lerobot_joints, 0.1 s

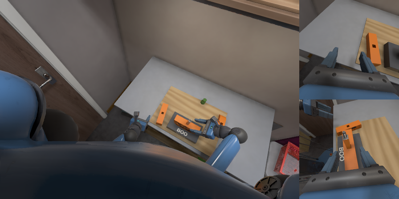R joints 30 -12 107 49 -103 84, 368 -193 136, 21 73 -66, 96 -27 0, 64. L joints -32 -34 110 140 34 53, 363 134 86, 79 -6 -61, -8 -100 0, 67. Torso joints 753. Base. Camera 91 16 899, 44 12 -89, 26 -96 0
{"right_j1.pos": 29.9, "right_j2.pos": -12.3, "right_j3.pos": 106.7, "right_j4.pos": 48.9, "right_j5.pos": -103.3, "right_j6.pos": 84.0, "right_grip.pos": 68, "left_j1.pos": -32.2, "left_j2.pos": -34.0, "left_j3.pos": 110.1, "left_j4.pos": 139.6, "left_j5.pos": 34.3, "left_j6.pos": 52.9, "left_grip.pos": 71, "t1.pos": 753.2, "forward.pos": 0.0, "left.pos": 0.0, "turn_left.pos": 0.0}

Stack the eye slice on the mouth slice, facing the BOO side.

{"right_j1.pos": 30.6, "right_j2.pos": -12.3, "right_j3.pos": 107.0, "right_j4.pos": 49.0, "right_j5.pos": -102.7, "right_j6.pos": 84.9, "right_grip.pos": 68, "left_j1.pos": -33.5, "left_j2.pos": -33.2, "left_j3.pos": 109.7, "left_j4.pos": 139.0, "left_j5.pos": 35.5, "left_j6.pos": 54.0, "left_grip.pos": 71, "t1.pos": 753.2, "forward.pos": 0.0, "left.pos": -0.1, "turn_left.pos": 0.0}
